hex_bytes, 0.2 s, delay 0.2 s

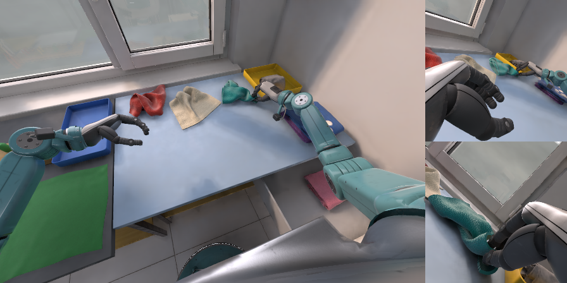R 198 464 587, -35 79 51, -45 -62 65, 0, tips 14 38 125, 21 53 126, 4 51 126. L -210 358 276, 91 38 -16, -17 0 -99, 28, tips 15 -25 125, 21 -68 125, 4 -68 125. Base. Head -20 54. Camera 1204, 0 81 58, 100 0 0

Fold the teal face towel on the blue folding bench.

7F8809807800800800FFF800800800800800800800800800800800800800800800B4C800800800800800800800800800800800800800800
